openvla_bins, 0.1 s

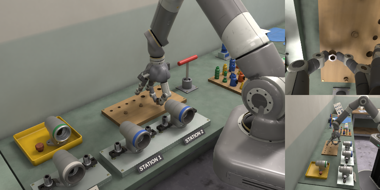R 68 17 1331, 5 86 50, -63 -37 69, 13, tips 0 -19 175, 30 109 170, 0 17 178, -30 107 171. Camera 1567, -5 -86 -50

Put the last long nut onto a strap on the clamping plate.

144 124 122 128 128 128 1 128 128 128 128 128 128 128 128 128 128 128 128
